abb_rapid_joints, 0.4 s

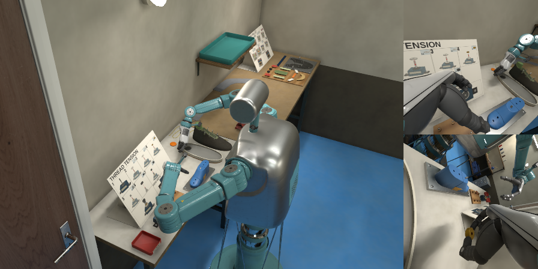R joints 85 46 -94 83 124 -53 -105, 534 -171 90, 37 18 -91, -44 90 0, 11, tips 18 29 107, 18 64 108, 6 45 63. L joints 80 62 -84 132 63 -41 85, 403 80 188, -24 -67 -70, -97 18 16, 85, tips 15 3 125, 21 -96 125, 4 -96 126. Torso joints 297. Base. Camera -251 1302 1405, 32 -74 -59, -91 -41 2
T_ROB_R: MoveAbsJ [85.3,46.1,-94.1,83.1,123.9,-52.7,-105.1], vmax, fine, tool0;
T_ROB_R: g_MoveTo 10.7;
T_ROB_R: Set_thumb [17.7,28.5,106.6];
T_ROB_R: Set_index [17.6,63.7,108.3];
T_ROB_R: Set_middle [6.4,44.7,63.0];
T_ROB_L: MoveAbsJ [79.7,61.7,-84.3,132.2,63.3,-40.5,84.7], vmax, fine, tool0;
T_ROB_L: g_MoveTo 84.5;
T_ROB_L: Set_thumb [15.4,3.2,124.7];
T_ROB_L: Set_index [21.4,-96.3,125.4];
T_ROB_L: Set_middle [4.0,-96.3,125.7];
Set_torso [296.8];
Set_base [0.0,0.0,0.0];

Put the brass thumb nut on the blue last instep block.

T_ROB_R: MoveAbsJ [85.9,43.4,-93.6,82.8,126.8,-65.2,-118.7], vmax, fine, tool0;
T_ROB_R: g_MoveTo 0.0;
T_ROB_R: Set_thumb [18.3,37.6,102.1];
T_ROB_R: Set_index [19.7,52.2,102.6];
T_ROB_R: Set_middle [6.4,44.8,63.0];
T_ROB_L: MoveAbsJ [79.8,61.8,-84.3,132.2,63.4,-40.5,84.7], vmax, fine, tool0;
T_ROB_L: g_MoveTo 85.1;
T_ROB_L: Set_thumb [15.5,3.9,124.5];
T_ROB_L: Set_index [21.3,-96.4,125.3];
T_ROB_L: Set_middle [4.1,-97.3,125.7];
